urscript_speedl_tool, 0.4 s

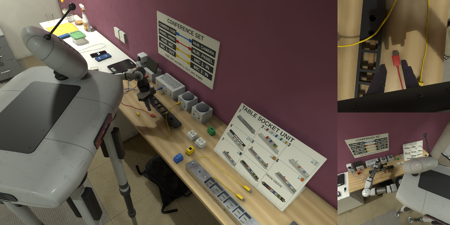R -106 940 1061, 27 94 -21, -61 0 -79, 32. Base. Camera 1007, 0 68 73, 100 0 0

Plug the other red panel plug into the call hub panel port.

speedl(in_tool([0.004, 0.005, 0.007, 0.00, -0.01, 0.01]), a=5)
rq_move(181)
set_base([0.000, 0.000, 0.000])
